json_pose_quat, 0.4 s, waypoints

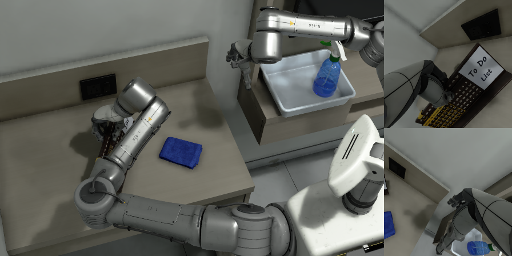R 620 59 304, 0 0 -100, 100 0 0, 104, tips 9 -10 133, 25 112 135, 7 113 135, -11 113 131. L 621 459 128, -23 5 -97, -60 -79 10, 2, tips 17 -39 133, 25 -58 135, 6 -57 135, -11 -57 132. Camera -442 616 1613, 55 -22 -80, -31 -95 5
{"right": {"position": [0.620, 0.059, 0.304], "rotation": [0.000, -0.707, -0.707, 0.002], "gripper": 0.104, "thumb": [0.009, -0.010, 0.133], "index": [0.025, 0.112, 0.135], "middle": [0.007, 0.113, 0.135], "ring": [-0.011, 0.113, 0.131]}, "left": {"position": [0.621, 0.459, 0.128], "rotation": [0.015, 0.940, -0.322, -0.116], "gripper": 0.002, "thumb": [0.017, -0.039, 0.133], "index": [0.025, -0.058, 0.135], "middle": [0.006, -0.057, 0.135], "ring": [-0.011, -0.057, 0.132]}}

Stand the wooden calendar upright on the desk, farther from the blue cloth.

{"right": {"position": [0.620, 0.058, 0.305], "rotation": [0.000, -0.707, -0.707, 0.001]}, "left": {"position": [0.683, 0.537, 0.129], "rotation": [-0.017, 0.842, -0.528, -0.111], "gripper": 0.000, "thumb": [0.019, -0.076, 0.114], "index": [0.019, -0.033, 0.123], "middle": [0.005, -0.046, 0.130], "ring": [-0.011, -0.049, 0.128]}}
